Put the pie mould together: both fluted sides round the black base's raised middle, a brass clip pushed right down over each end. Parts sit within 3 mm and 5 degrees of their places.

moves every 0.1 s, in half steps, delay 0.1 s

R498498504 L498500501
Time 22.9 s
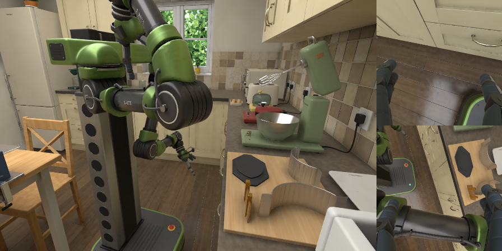C519 R466502404541589518586469460126t500425646i512574647m488574647e492518354 L508672548557581518499523403126t500575645i512426647m488426647e443606478

B498503500
B495512500
B489524500
R499498513 B484536500
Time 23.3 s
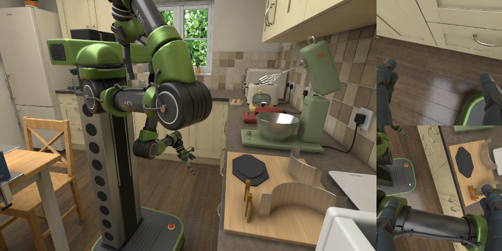C519 R466503408541589519586469460126t500425646i512574647m488574647e492518360 L507671553556580518499523403126t500575645i512426647m488426647e442606484

B480546500
B477552500
B475556500
B475557500
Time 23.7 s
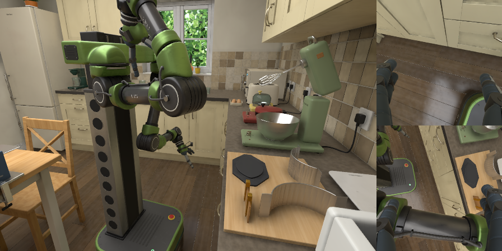C519 R464502434541589518586469460126t500425646i512574647m488574647e491518384 L506672578556581518499523403126t500575645i512426647m488426647e441606508

B476555500
B478550500
B481544500
B485535500
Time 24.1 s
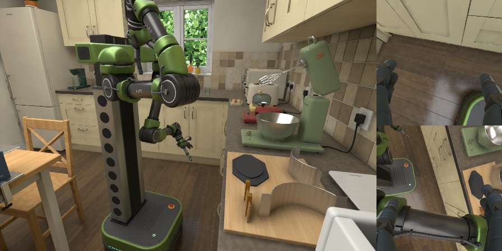C519 R463502459541589518586468460126t500425646i512574647m488574647e489519408 L504672602556581518499522403126t500575645i512426647m488426647e439606532

B489524500
B494512500
hold
hold
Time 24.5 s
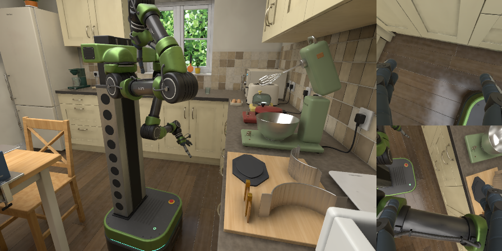C519 R462502466541589518586468460126t500425646i512574647m488574647e488519416 L504672610556581518499522403126t500575645i512426647m488426647e438606540

hold
R498498504
hold
hold
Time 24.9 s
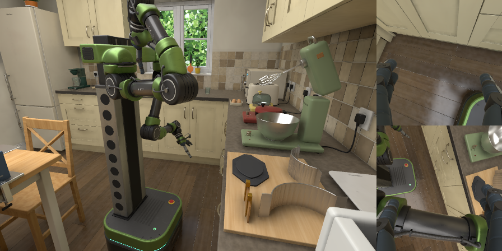C519 R462503465541589518586469460126t500425646i512574647m488574647e488519415 L504672609556581518499523403126t500575645i512426647m488426647e439606539

hold
hold
R498502501501496504500t500505500i500495500m500495500
R498504501502490510500t500512500i500488500m500488500
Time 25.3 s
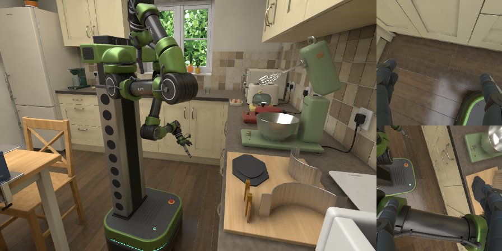C519 R462503465541590518586469460126t500426646i512573647m488573647e488519416 L504672609556581518499523403126t500575645i512426647m488426647e438606539

R501510502504480519500
R503514501504472527500t500511499i500490499m500490499
R504518499503466532500t500511499i500489499m500489499
R504518499503464532500t500511500i500489500m500489500
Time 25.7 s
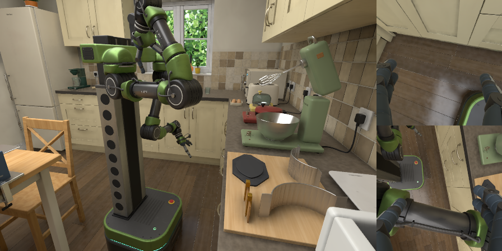C519 R462505465524594525595483473100t500441645i512558647m488558647e495527423 L504672609556581518499523403126t500575645i512426647m488426647e438606539

R504518499502462530500t500512500i500488500m500488500
R504518499501462529500t500513500i500487500m500487500
R505518497499460527500t500512500i500488500m500488500
R508518497501460526500t500512500i500488500m500488500
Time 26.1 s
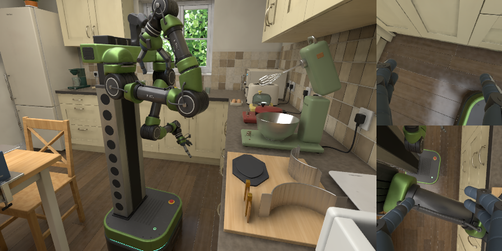C519 R463508464501596529600500495071t500455645i512543646m488543646e502537435 L504672609556581518499523403126t500575645i512426647m488426647e439606539

R509518496500458524500t500512500i500488500m500488500
R509520496500458524500t500512500i500488500m500488500
R511518495499458523500t500504500i500497500m500497500
R511518495499458523500t500514497i500489498m500489498
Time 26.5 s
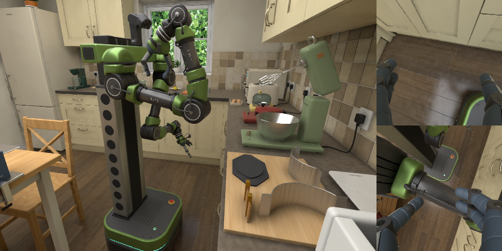C519 R464512463480594527597515520047t500468646i512531647m488531647e506546446 L504672609556581518499523403126t500575645i512426647m488426647e439606539

R513518494500456522500t500502500i500498500m500498500
R513520494500456522500t500512497i500490498m500490498
R514520493500456522500t500497501i500501501m500501501
R516518491499456520500
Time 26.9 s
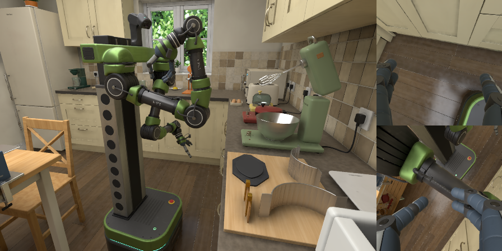C519 R466515462461590520586527544032t500476644i512525645m488525645e507555458 L504672609556581518499523403126t500575645i512426647m488426647e439606539

R520518491499456520500i500503501m500503501
R522518490501454519500
R524520488501454519500
R523520487501456519500
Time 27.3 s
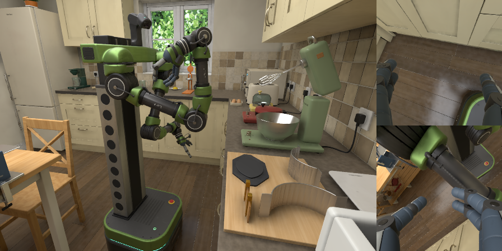C519 R470518459447584508567536565040t500471645i512528646m488528646e506563468 L504672609556581518499523403126t500575645i512426647m488426647e439606539

R526520485501456519500
R529520485501456519500
R532520483501454519500
R534522482500454517500
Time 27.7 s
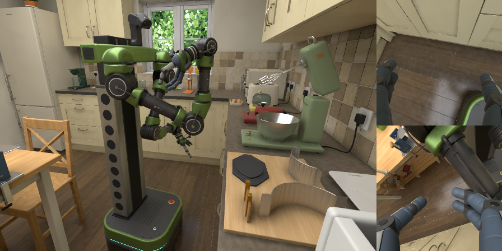C519 R475522456437577493543542580040t500471645i512528646m488528646e503571475 L504672609556581518499523403126t500575645i512426647m488426647e439606539

R538522478500454517500
R542522476500456517500
R546522475499456520500
R549522473499454520500
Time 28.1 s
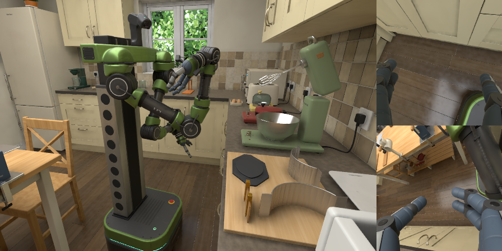C519 R482526452433570476515545588040t500471645i512528646m488528646e499577481 L504672609556581518499523403126t500575645i512426647m488426647e439606539

R556524468500454517500
R561524465500454517500
R566526462500454517500
R572526460501454519500
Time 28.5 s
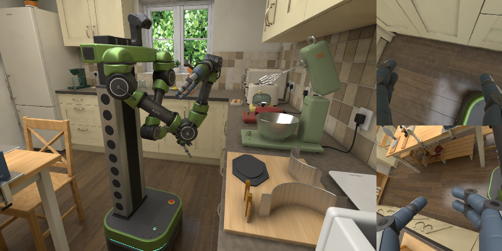C519 R492530446434562458486545588040t500471645i512528646m488528646e495583484 L504672609556581518499523403126t500575645i512426647m488426647e439606539

R579528455501456519500
R585530451501456519500
R592532446501454519500
R598534444501454519500
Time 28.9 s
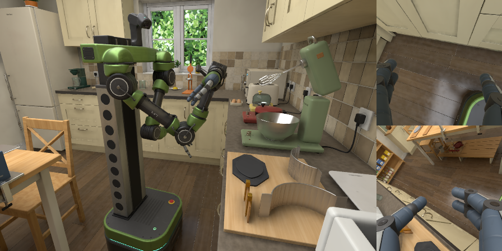C519 R507535437441555441458541581040t500471645i512528646m488528646e492587483 L504672609556581518499523403126t500575645i512426647m488426647e439606539

R603536441503454518500
R607538440504456519500
R609540439504456519500
R610540438506456520500
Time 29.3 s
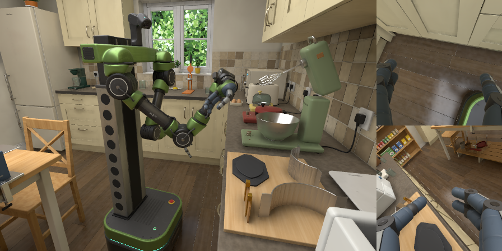C519 R526541426451550428434533568040t500471645i512528646m488528646e491588479 L504672609556581518499523403126t500575645i512426647m488426647e439606539

R612542440506454520500
R612542440506454520500
R611544443506454520500
R611544445506456520500
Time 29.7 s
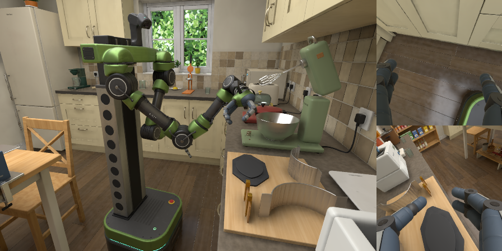C519 R546549416465547419415520549040t500471645i512528646m488528646e491588475 L504672609556581518499523403126t500575645i512426647m488426647e439606539

R610544451505456521500
R609544456505456521500
R607542462504454519500
R607540465504454519500
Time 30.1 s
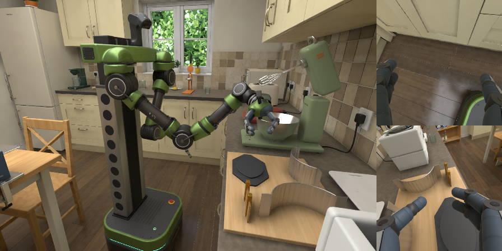C519 R566557408480547414404507526040t500471645i512528646m488528646e492585470 L504672609556581518499523403126t500575645i512426647m488426647e439606539

R606538470503452518500
R601536474501454516500
R583526484501462512500
R561518489500470507500
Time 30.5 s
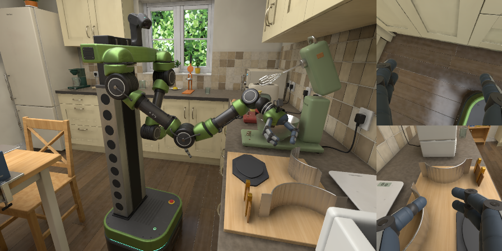C519 R584564404498547412400496500040t500471645i512528646m488528646e495582467 L504672609556581518499523403126t500575645i512426647m488426647e439606539

R534508493
R515502497
hold
hold
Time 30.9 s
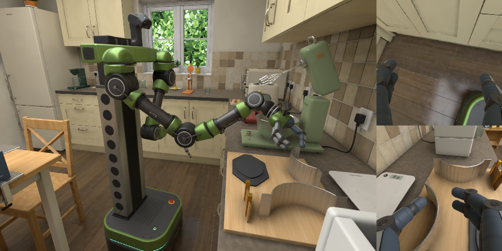C519 R588565403504547412400495493040t500471645i512528646m488528646e495581466 L504672609556581518499523403126t500575645i512426647m488426647e439606539

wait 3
R497496502
hold
R497496502
hold
hold
R500514490t500504500i500495500m500495500
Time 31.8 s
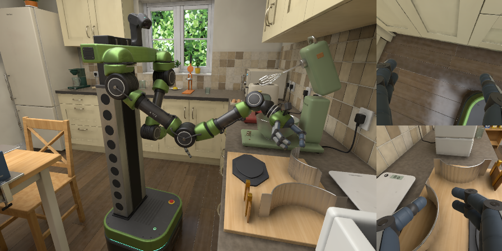C519 R588565403504547412400495493040t500471645i512528646m488528646e495581466 L504672609556581518499523403126t500575645i512426647m488426647e439606539

R504532481
R506552477500502500500t500504500
R506560477t500504500i500495500m500495500
R504556481500502500500t500504500i500495500m500495500
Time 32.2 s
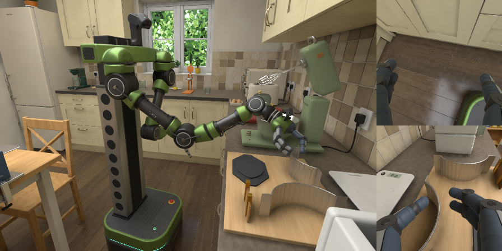C519 R589572400503547412400495494030t500476645i512523646m488523646e494582465 L504672609556581518499523403126t500575645i512426647m488426647e439606539

R503548486t500504500
R500532493t500504500i500495500m500495500
R501520497t500504500i500495500m500495500
Rt500504500i500495500m500495500
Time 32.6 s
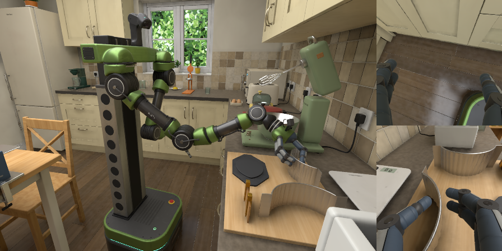C519 R590579398503547412400495494020t500480645i512517647m488517647e492584464 L504672609556581518499523403126t500575645i512426647m488426647e439606539

Rt500504500i500495500m500495500
Rt500504500i500495500m500495500
Rt500504500i500495500m500495500
Rt500504500i500495500m500495500
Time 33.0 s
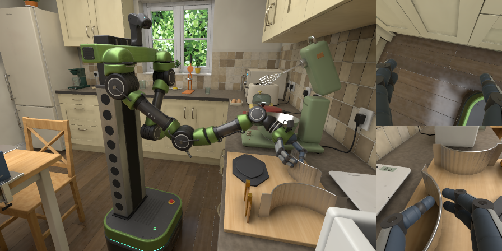C519 R590580398503547412400495494010t500485645i512512647m488512647e492584464 L504672609556581518499523403126t500575645i512426647m488426647e439606539

Rt500504500i500495500m500495500
Rt500504500i500495500m500495500
Rt500504500i500495500m500495500
Rt500504500
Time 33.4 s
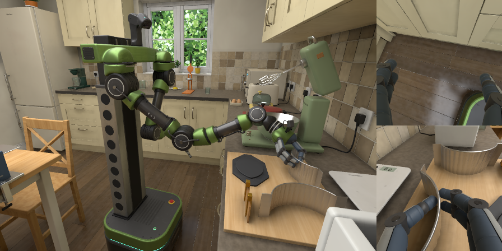C519 R590580398503547412400495494001t500489645i512507647m488507647e492584464 L504672609556581518499523403126t500575645i512426647m488426647e439606539

Rt500505498i500496498m500495498
Rt500516491i500488493m500487493
Rt500525484i500480488m500479488
Rt500526483i500478487m500478487
Rt500526484i500478488
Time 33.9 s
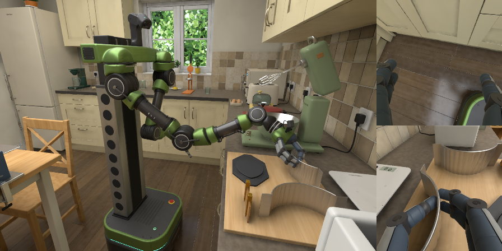C519 R590580398503547412400495494000t500492644i512505646m488505646e492584464 L504672609556581518499523403126t500575645i512426647m488426647e439606539

R495488503t500525485
R492472503
R474458508m500478487
R443448515
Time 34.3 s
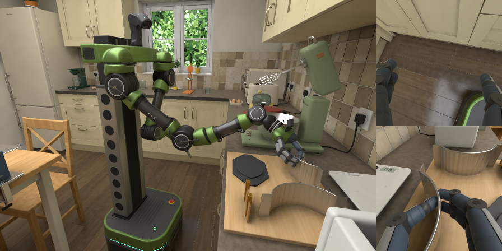C519 R589577398503547412400495494000t500492644i512505646m488505646e492584464 L504672609556581518499523403126t500575645i512426647m488426647e439606539

R408452522
R384462529500502500500
R369476532
R361490535
